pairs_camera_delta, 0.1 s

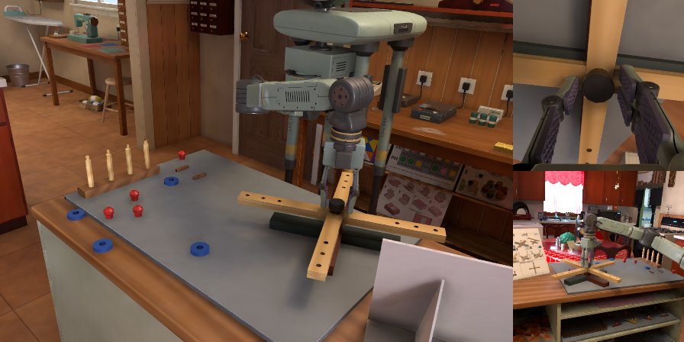R 184 68 962, -4 91 41, 98 11 -16, 47. Base. Camera 556, 4 -91 -41

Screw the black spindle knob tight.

rotation rx=+0.3 ry=-7.7 rz=-3.5 grip=-40 | base forward=+0 left=+0 turn_left=+0.0
